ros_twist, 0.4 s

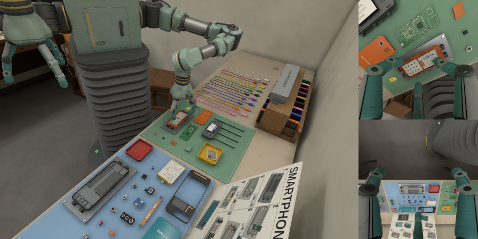R 390 -229 314, 0 0 -100, 0 100 0, 142, tips 0 -82 147, 71 41 147, -71 41 147. L 396 202 53, 1 0 -100, 50 -87 1, 72, tips 0 45 148, 38 -22 147, -38 -22 147. Base. Camera 981 -130 584, -66 38 -65, 45 89 6

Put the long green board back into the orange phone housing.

right_twist: {linear: {x: -0.001, y: -0.001, z: 0.000}, angular: {x: 0.00, y: 0.00, z: 0.00}}
right_gripper: {position: 0.142}
right_thumb: {thumb_x: 0.000, thumb_y: 0.000, thumb_z: 0.000}
right_index: {index_x: 0.000, index_y: 0.000, index_z: 0.000}
right_middle: {middle_x: 0.000, middle_y: 0.000, middle_z: 0.000}
left_twist: {linear: {x: 0.008, y: -0.003, z: 0.003}, angular: {x: -0.02, y: -0.01, z: 0.00}}
left_gripper: {position: 0.069}
left_thumb: {thumb_x: 0.000, thumb_y: -0.006, thumb_z: -0.002}
left_index: {index_x: -0.005, index_y: 0.003, index_z: 0.000}
left_middle: {middle_x: 0.005, middle_y: 0.003, middle_z: 0.000}
cmd_vel: {linear: {x: 0.000, y: 0.000}, angular: {z: 0.000}}
